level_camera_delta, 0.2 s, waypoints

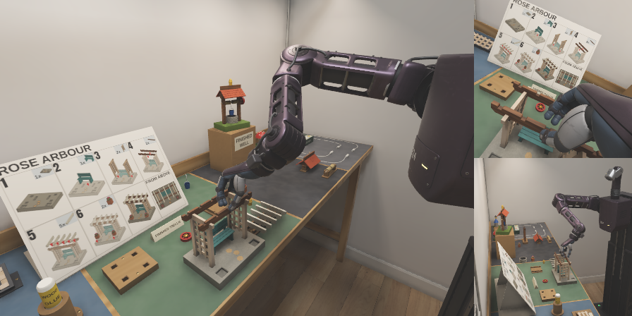R -30 312 483, -26 94 -22, -72 -4 69, 14, tips 13 27 104, 20 53 105, 5 54 105, -8 34 55, -18 33 50. Base. Camera 471, -1 38 93, 100 3 0

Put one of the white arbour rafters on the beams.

R504474509501493498493t501508498i500496499m500497499r500500499l500500499 B500500500
